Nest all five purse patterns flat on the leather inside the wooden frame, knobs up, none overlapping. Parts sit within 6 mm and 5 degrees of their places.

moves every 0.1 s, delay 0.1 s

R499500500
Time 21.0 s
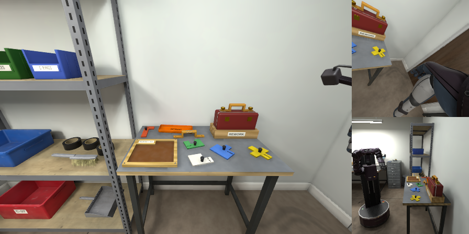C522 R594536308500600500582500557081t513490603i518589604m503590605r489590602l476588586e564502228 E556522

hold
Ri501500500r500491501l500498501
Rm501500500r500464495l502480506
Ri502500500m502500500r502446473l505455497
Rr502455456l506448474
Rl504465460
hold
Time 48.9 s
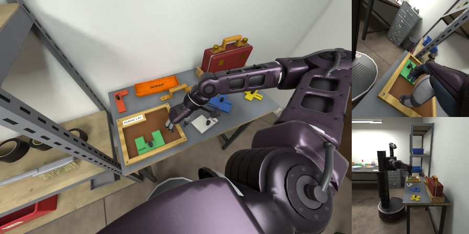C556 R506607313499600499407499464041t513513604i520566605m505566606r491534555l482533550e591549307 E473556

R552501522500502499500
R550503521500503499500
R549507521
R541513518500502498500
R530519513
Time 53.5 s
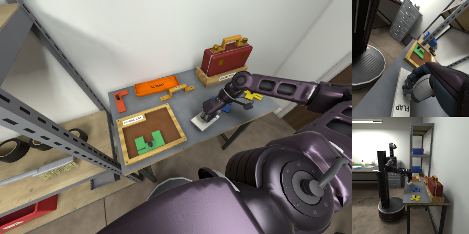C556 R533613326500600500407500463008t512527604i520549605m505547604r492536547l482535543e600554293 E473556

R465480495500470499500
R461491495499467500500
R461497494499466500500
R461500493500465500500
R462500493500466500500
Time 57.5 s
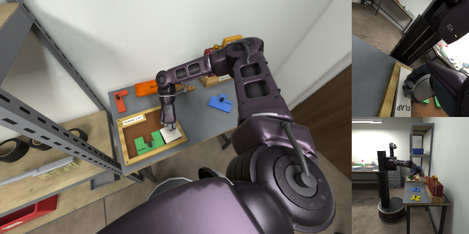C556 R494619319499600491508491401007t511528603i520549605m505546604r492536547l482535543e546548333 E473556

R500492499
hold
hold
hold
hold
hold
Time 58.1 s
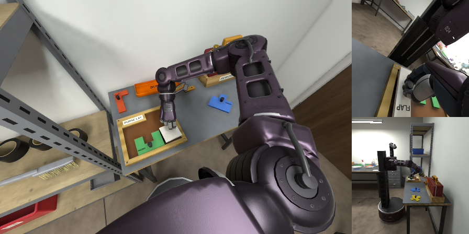C556 R494617319499600491508491401007t512528603i520549605m505546604r492536547l482535543e546548332 E473556

hold
R500499498
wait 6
R499501499501501500500
R499502499502503500500
R499503499503504500500
R499504499504504500500t504511497i498491497m500499500
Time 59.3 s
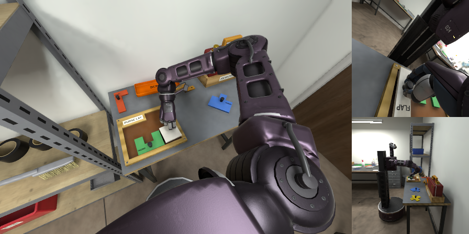C556 R494618319499600493506493400007t512528603i520549605m505546604r492536547l482535543e547548332 E473556

R499504499503503500500
R499504500
R499504500t503512496i497488496m499496499
R499504499
R500504498500501500500
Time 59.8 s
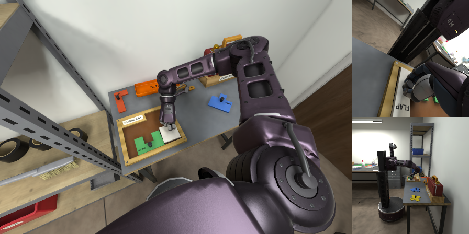C556 R493620319499600496502496400007t513528604i520550606m505546604r492536547l482535543e547548332 E473556

R501503497
R500499499500500500500t502511497i498489496m500498500
R499499500500500500500
hold
hold
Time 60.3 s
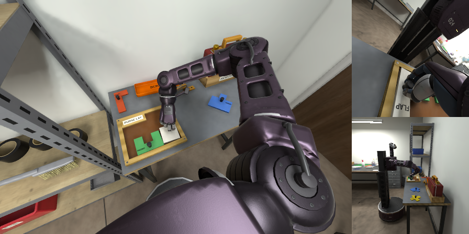C556 R493620319499600496502496400006t513529604i520550606m505545605r492536547l482535543e548549332 E473556

R500500499t502510497i498488495
R500500499
Rt502508497i498490496m501500499
R500498499t502506498i498492497m501501500
R500494499t501502499i498495498m501502500
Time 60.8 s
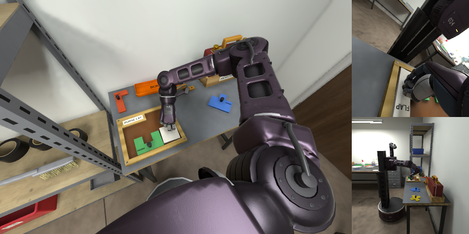C556 R493620319499600496502496400007t513528604i521549606m505545605r492536547l482535543e548549332 E473556

R500491499t501504500i498493498r500500501l500500501
R499491499t501506499m500499500
R499494499t502509498m500497499
Rm500498499r500500499
Rt502507498i499494498m500499499
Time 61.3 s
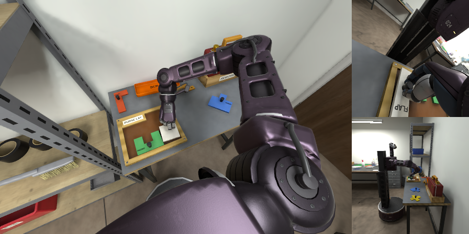C556 R493617319499600496502496400009t512526605i520549606m506546605r492536548l481535544e549547332 E473556

Rt501505499i499495498
Rr500500501
Rt501504499l501500501
Rr500500502
Rt501506498
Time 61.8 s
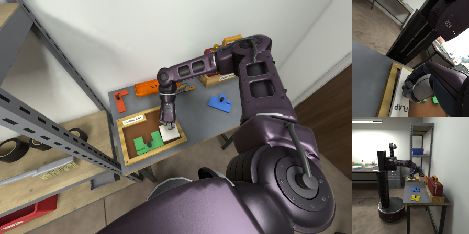C556 R493617319499600496502496400009t513526605i520549605m506547605r492536548l482535544e549547332 E473556

hold
Rt501507498
Rt501508498i499494498r500500499
Rt501510498i499493498m499498500l500500499
Rm499498499r500500498
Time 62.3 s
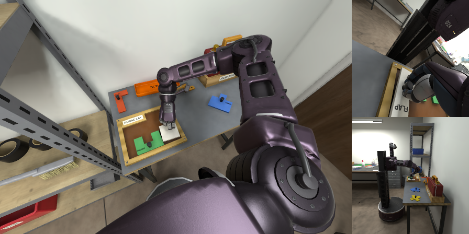C556 R493617319499600496502496400009t512526604i520549605m506547605r492536549l482535545e549547332 E473556

R500500499500498501500t502509498l500500498
R500501498499495502500t502506498i499494498m500498499
R500503498498493503500t502504499m501500500
R500503498498492503500t501503499i499495498r500500501l500500501e495500501
R500504498499494502500
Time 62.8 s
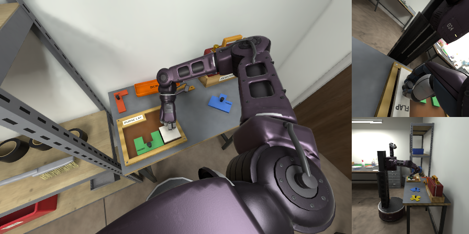C556 R493618319496600494509494401008t512527604i520549606m505546605r492535547l482535543e548548332 E473556

R500503499r500500502l500499502e495496501
R500504499t501505499e498497500
R500504499t501506499e499497500
R501504498
R501503498
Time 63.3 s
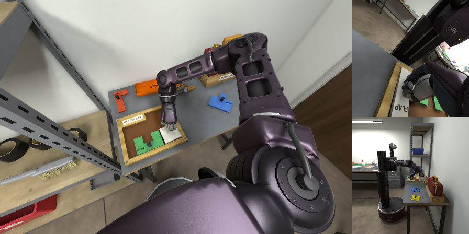C556 R494619319495600493513494401009t512526605i520549605m506547605r492535549l482534545e546546332 E473556

R501504497
R500502498500501500500t501505499
hold
Rt501504499
hold
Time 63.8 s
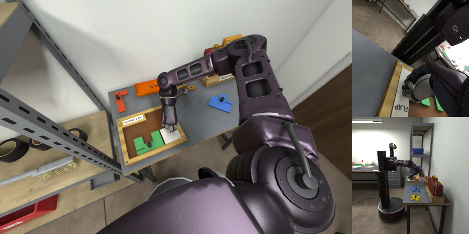C556 R494621318495600493512494401009t512526605i520549606m506547605r492535550l482534545e546547332 E473556

Ri499496499r500499501l501500501
hold
Rt501503499i499497499r500500501
Rt500501500i500499500r500501499l500500499
R500499499t500498500i500501500m500502500
R500498499t500496500i500504500m500504500
R500497499t500493500i500508500m500510500r500500501l500500501
R499492498501500499500t500485500i500517500m500518500l500499502
R500485499503501499500t500489500i500514500
R504474502504504497500t500493500r500500502l501499502
